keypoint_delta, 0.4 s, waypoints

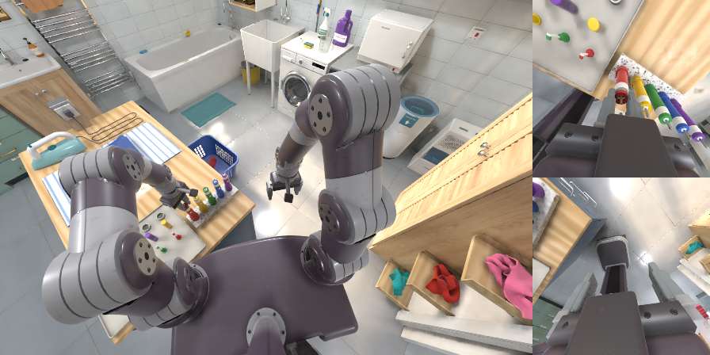R 65 619 328, 0 100 0, 98 0 21, 94. L -345 712 320, 0 100 -1, 34 1 94, 22. Base. Camera 890, 0 84 54, 100 0 0

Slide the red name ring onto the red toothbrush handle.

R500500500500500501500500501 L500510501499500495502500504 B500500500
